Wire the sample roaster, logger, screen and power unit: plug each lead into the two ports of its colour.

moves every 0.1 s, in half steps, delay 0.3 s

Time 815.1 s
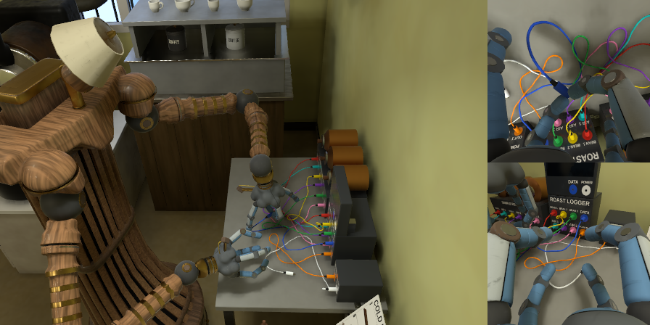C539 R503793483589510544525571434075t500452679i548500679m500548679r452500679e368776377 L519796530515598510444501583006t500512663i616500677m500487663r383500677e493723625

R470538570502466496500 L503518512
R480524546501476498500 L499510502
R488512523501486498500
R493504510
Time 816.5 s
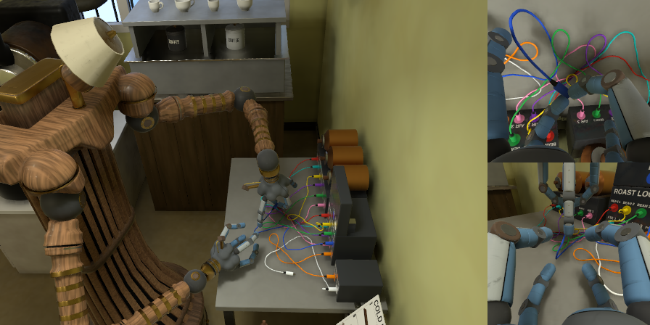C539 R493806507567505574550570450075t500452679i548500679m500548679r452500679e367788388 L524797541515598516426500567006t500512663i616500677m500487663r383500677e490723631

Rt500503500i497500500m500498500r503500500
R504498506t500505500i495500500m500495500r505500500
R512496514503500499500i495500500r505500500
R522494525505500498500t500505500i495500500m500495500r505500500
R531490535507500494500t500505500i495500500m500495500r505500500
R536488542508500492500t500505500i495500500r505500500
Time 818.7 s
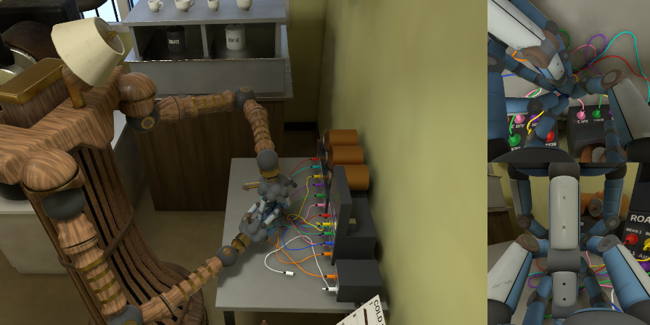C539 R519798536566490575557571459024t500480679i521500679m500523679r478500679e391803418 L524797541515598516426500567006t500512663i616500677m500487663r383500677e490723631

Rt500499499i493500499m500494499r507500499
Ri498500499m500494500r506500500
Rr501500499
Rm500495500
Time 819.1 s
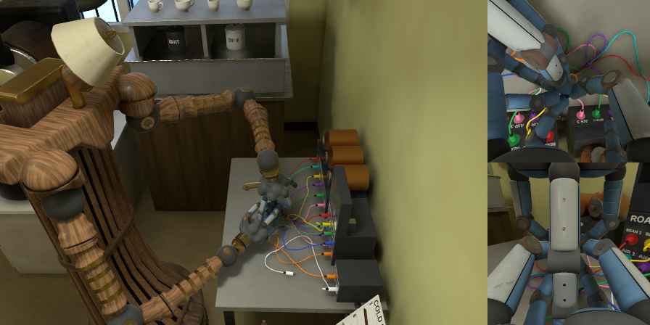C539 R519798536566490574557571459015t500482679i516500680m500517679r485500679e391803419 L524797541515598516426500567006t500512663i616500677m500487663r383500677e490723631

Ri496500498m500498499r505500498
R497498503500500500500t500506497i488500494m500491494r514500494 Lt500481483m500530471
Rt500512494i480501489m500483489r522500489 L495498496t500493495m500512492
R497498501t500515491i475500485m500478485r526500484 Lt500501500m500499500
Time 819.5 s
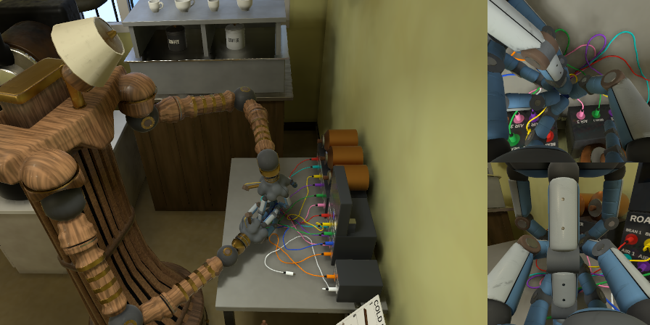C539 R520798536566490574557571458011t500481679i516500680m500512680r485500680e391803419 L524797541515598516426500567006t500512663i616500677m500487663r383500677e490723631

Rt500514492 L495498496t500501500
Lt500502500m500497500
Rt500512493i479500487m500481488r522498486 Lt500503500m501497500
Rt500513493i477500486m500479487r524498485 Lt500506500i506500497m501494500r495500497
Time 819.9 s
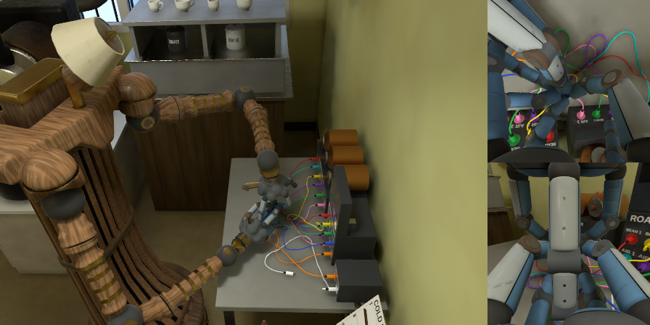C539 R520798536566490574557571458008t500483678i514500679m500510678r488501680e391803419 L524797541515598516426500567007t500513663i616500677m499486664r383500677e490723631

Lt500509500i517500491m501492500r484500491
Lt500508499i520500489m501493499r480500487
Rt500509495i483500490m499486491r517499490 Lt500506500i518500488m500497500r481500487
Rt500510495i482500490m499485491r518499489 Lt500501500i511500493m500501500r486500490
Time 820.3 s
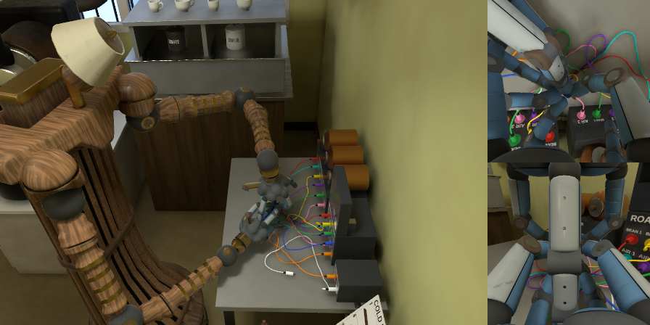C539 R519798536566490574557571458008t500483678i514500679m500510678r488501680e391803419 L524797541515598516426500567016t500518663i618500676m500482663r380500676e490723631

Rt500512493i479500488m499483489r521499487 Lt500498500i520500484m500501500r491500493
Rt500513492i477500486m499481487r523498485 L496496498t500497500i524500480m500501500r495500496
Rt500514492i476500485m499480487r524498485 L506494507
L518490519i522501481r498500498
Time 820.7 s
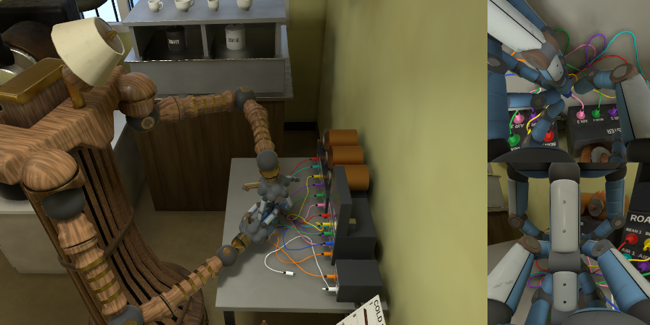C539 R519798536566491574557571458008t500482678i514500679m500510678r488500680e391803418 L524797541515597516426500567026t500524663i629500671m500478663r358500661e490723631

L534474538i519501482e488480528
L549456554i515501484
R502490494500506500500t500512493i479500487m499483489r521498487 L546430555i504500496
R509478484498512504500t500509495i483500490m499486492r517498490 L535412541i495500505
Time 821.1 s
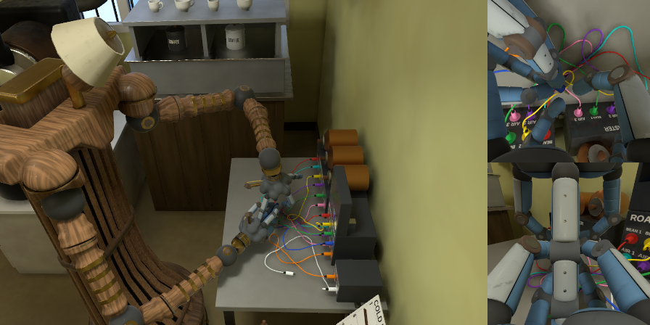C539 R519798536566491574557571458008t500482678i514500679m500510678r488500680e392802417 L527796544515597517426500567023t500521663i645500659m500478663r355500658e490722632

R519460471497522507500e538458453 L518398525497506503500i494499506e493448517
R526446459495534511500t500510495e558438442 L498402514495514507500i494500506e489452519
R531440453494540515500t500511494i480500488m499484490r520498488e571424446 L463448519491522511500i497500503e475486537
R536434452494542515500t500514492i477500486m499481487r523498486e577424463 L433502530487530514500i498500502e460526557
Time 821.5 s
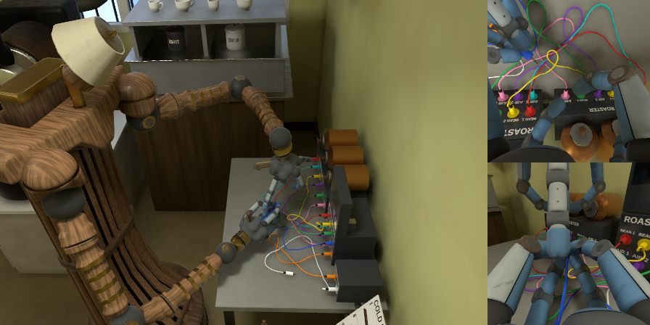C539 R522795534571493570553572454008t500482678i514500679m500510678r488500680e393800415 L536780555514598515427500568023t500521663i650500653m500478663r354500657e486714640

R538432453494542515500i476500485m499480487r524498485e576434485 L420538535487532516500e452548562
R540430452493544517500e575446504 L423550532488530517500
R546436448493546517500e577452523 L440544522492520514500
R553446449493546517500e593434527 L462528512497510507500
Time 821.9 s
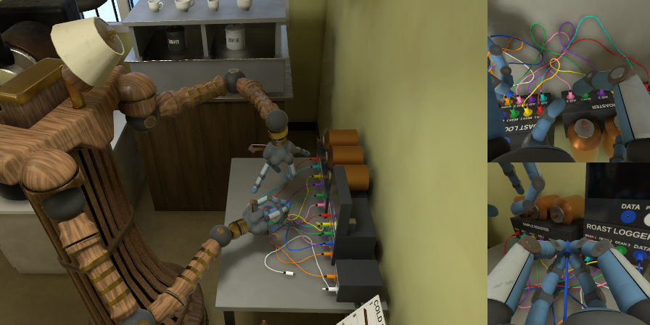C539 R530782523588504547529574439008t500482678i514500679m500510678r488500680e407786405 L527772559508600505441500580023t500521663i646500657m500478663r354500657e480711649

R559472458492544514500e592442544 L481512505
R564500473493540512500e574468565
R549514486496530509500 L496498498
R528514495498520506500
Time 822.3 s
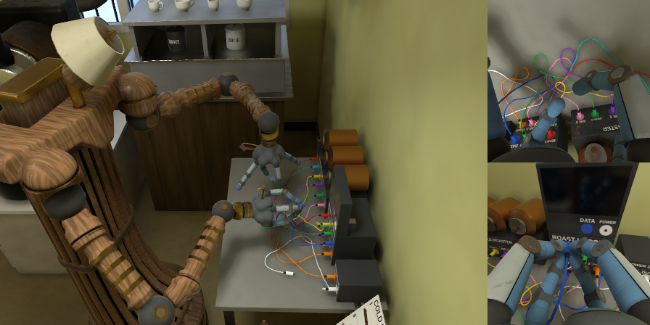C539 R542771512597517516499572430008t500482678i514500679m500510678r488500680e424773407 L516781564501600500452501588023t500521663i646500658m500478663r354500657e472719658

R510508498498512504500
R501502498t500513493i479499487m499483489r521497487
Rt500510494i483499490m499487492r517497490
hold
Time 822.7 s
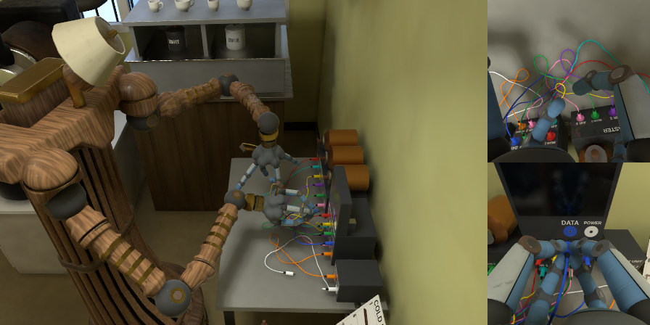C539 R551774509597524497481569430008t500482678i514500679m500510678r488500680e435769418 L516781564500600500452500587023t500521663i646500658m500478663r354500657e471719658

hold
hold
hold
R497496497
hold
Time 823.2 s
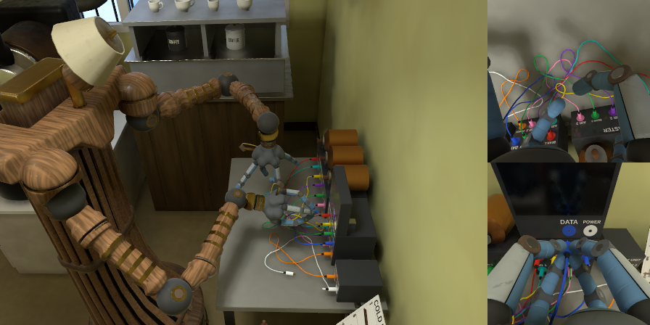C539 R552775509597524496480568430008t500482678i514499679m500510678r488500680e436769419 L515781564500600500452500587023t500521663i646500658m500478663r354500657e472719658

R496498498
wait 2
R508498497499498497500
R520500493501498494500
R532504492501498492500
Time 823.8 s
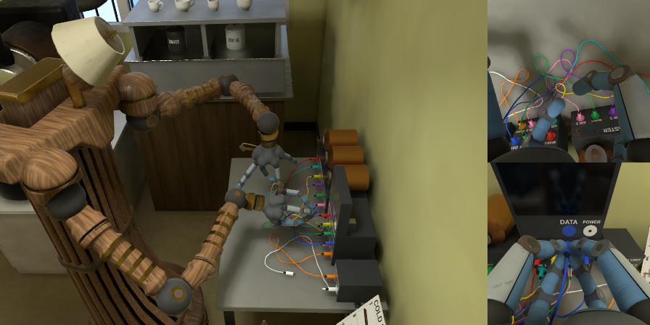C539 R551775508597524496480568430008t500482678i514499679m500510678r488500680e436769419 L515781564500600500452500587023t500521663i646500658m500478663r354500657e471719658

R537506494500498489500
R531508494t500512494i481500489r519497489
R521510496t500513492i479500487m500484490r521497487
R512508497t500512494i481499489m500487492r519497489
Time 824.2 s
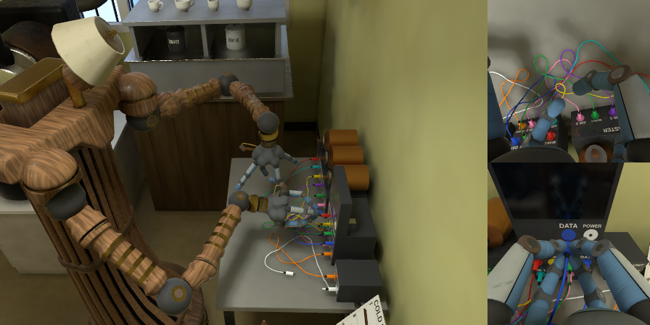C539 R556775508598521497483569430008t500482678i514499679m500510678r488500680e436768419 L515781564500600500452500587023t500521663i646500658m500478663r354500657e472719658

R510506498t500511494i483499490m500488493r517497490
R505506498500498500500
R503504499
R503502497
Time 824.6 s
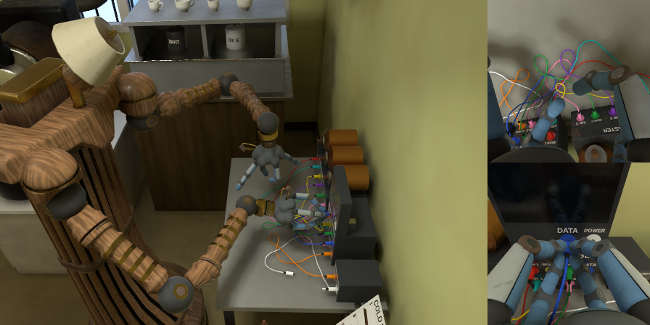C539 R562777507598518497485570430008t500482678i514499679m500510678r488500680e437768421 L515781564500600500452500587023t500521663i646500658m500478663r354500657e471719658

R505502498
R505502498
R507504499t500512493i480499488m499485491r520497488
Rt500514492i478499487m499483489r522497486
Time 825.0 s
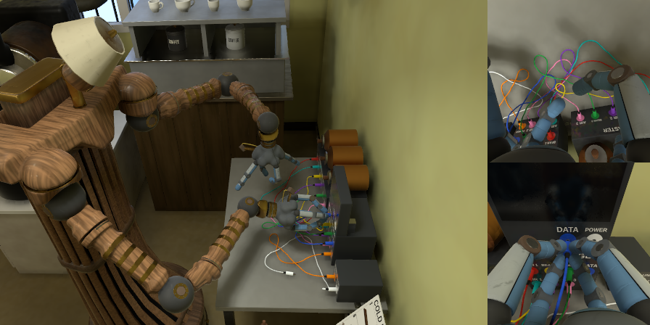C539 R564779507598518498486570430008t500482678i514499679m500510678r488500680e437768421 L515781564500600500452500587023t500521663i646500658m500478663r354500657e471719658

Rt500515491i476499485m499481488r524497485
R499500497m500481488
hold
Rt500519489i471499481m500476483r530497480
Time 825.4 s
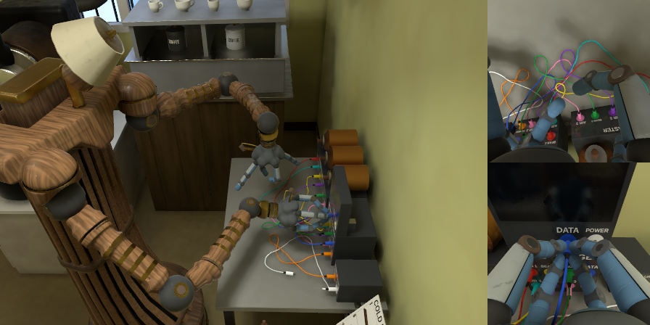C539 R565779507598518498486570430008t500482678i514499679m500510678r488500680e438768422 L515781564500600500452500587023t500521663i646500658m500478663r354500657e472719658

R501500498t500530479i456499463m500460466r545498462
R503500497t500537470i448499449m500452452r553498447
R505500498m500452452r553498447
R508502497i448499449
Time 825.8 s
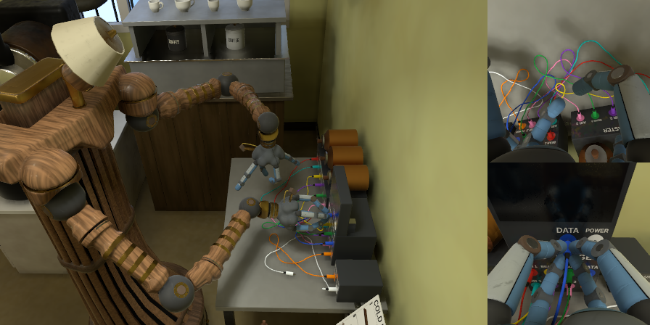C539 R565779507598518498486570430008t500482678i514500679m500510678r488500680e438768422 L515781564500600500452500587023t500521663i646500658m500478663r354500657e472719658

R511502496
R515502496
R519502495
R519502495
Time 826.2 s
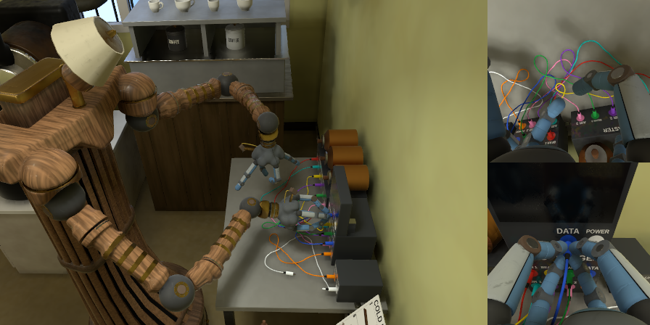C539 R566779507598518498486570430006t500484677i513501678m500509678r489501679e438768422 L515781564500600500452500587023t500521663i646500658m500478663r354500657e472719658

R519502495t500535472i448499449m500450449r553499446
R522502494
hold
R519502495
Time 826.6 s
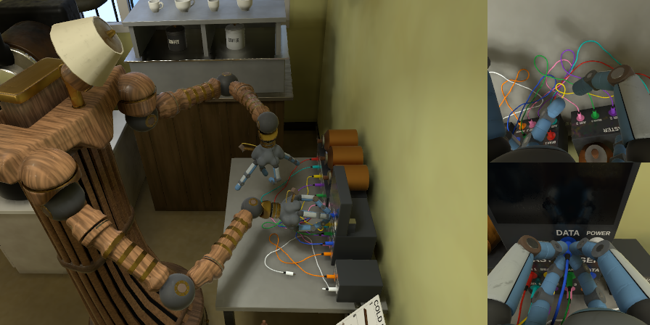C539 R567779507598517498486570430006t500484677i513501678m500510678r489501679e439767423 L515781564500600500452500587023t500521663i646500658m500478663r354500657e472719658

R509502495
R500500496
R497500497
R494500498
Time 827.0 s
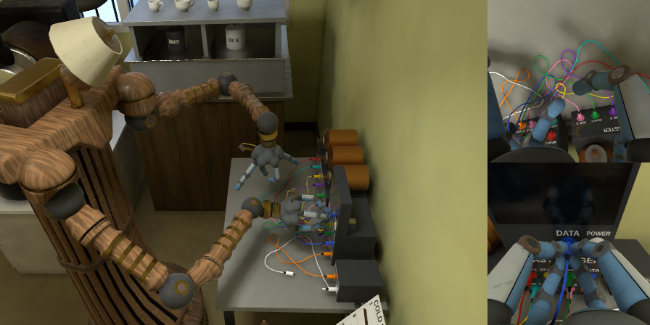C539 R567779507598517498486570430006t500484676i513502678m500510678r489503679e439767423 L515781564500600500452500587023t500521663i646500658m500478663r354500657e472719658

hold
hold
Rt500519488i470499479m499471479r531499478
R499500497t500501500i499500500m500499500r501500500
